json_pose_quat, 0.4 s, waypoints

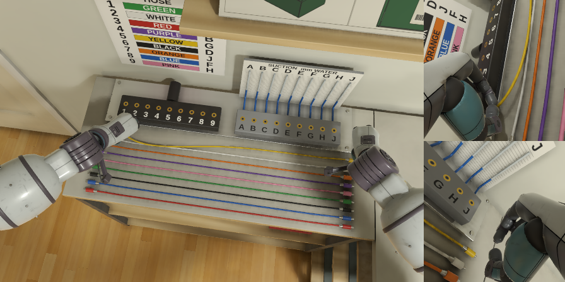R 874 -383 83, 0 -34 -94, 100 0 0, 3, tips 24 41 133, 27 75 135, 9 54 93. L 861 353 35, 35 35 -87, -74 67 -3, 0, tips 24 -47 134, 28 -63 136, 9 -55 83. Base. Camera 478 -9 1094, 34 6 -94, 16 -99 -1
{"right": {"position": [0.874, -0.383, 0.083], "rotation": [0.123, 0.697, 0.696, -0.122], "gripper": 0.003, "thumb": [0.024, 0.041, 0.133], "index": [0.027, 0.075, 0.135], "middle": [0.009, 0.054, 0.093]}, "left": {"position": [0.861, 0.353, 0.035], "rotation": [0.240, -0.397, 0.881, 0.092], "gripper": 0.000, "thumb": [0.024, -0.047, 0.134], "index": [0.028, -0.063, 0.136], "middle": [0.009, -0.055, 0.083]}, "base": [0.000, 0.000, 0.000]}

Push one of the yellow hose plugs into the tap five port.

{"right": {"position": [0.877, -0.368, 0.056], "rotation": [0.131, 0.758, 0.626, -0.130]}, "left": {"gripper": 0.001, "thumb": [0.027, -0.066, 0.123], "index": [0.032, -0.045, 0.123], "middle": [0.009, -0.055, 0.082]}}
